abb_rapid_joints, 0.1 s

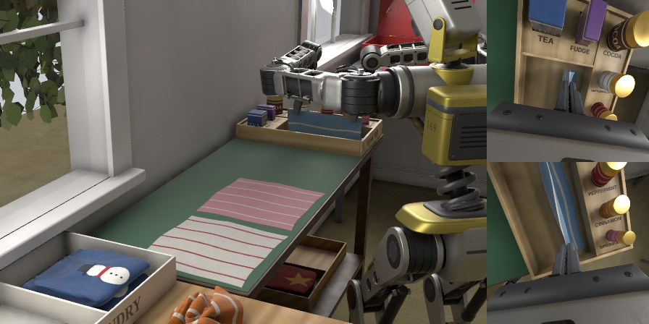R joints 98 4 -100 79 85 -73 23, 501 68 93, 28 9 -96, 78 -60 17, 2. L joints 85 32 -80 70 69 -86 91, 609 226 94, 28 9 -96, 79 -59 17, 2. Torso joints 294. Base. Camera -1436 772 678, 92 -17 -34, -18 -98 1
T_ROB_R: MoveAbsJ [98.3,3.5,-100.0,79.1,85.3,-73.1,23.3], vmax, fine, tool0;
T_ROB_R: g_MoveTo 1.8;
T_ROB_L: MoveAbsJ [85.0,32.3,-80.0,70.3,69.5,-85.9,91.3], vmax, fine, tool0;
T_ROB_L: g_MoveTo 1.8;
Set_torso [294.3];
Set_base [0.0,0.0,0.0];

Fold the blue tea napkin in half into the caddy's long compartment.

T_ROB_R: MoveAbsJ [97.1,2.5,-100.7,80.7,83.6,-72.4,26.3], vmax, fine, tool0;
T_ROB_R: g_MoveTo 0.0;
T_ROB_L: MoveAbsJ [83.1,35.2,-80.2,74.3,68.8,-84.8,92.7], vmax, fine, tool0;
T_ROB_L: g_MoveTo 0.0;
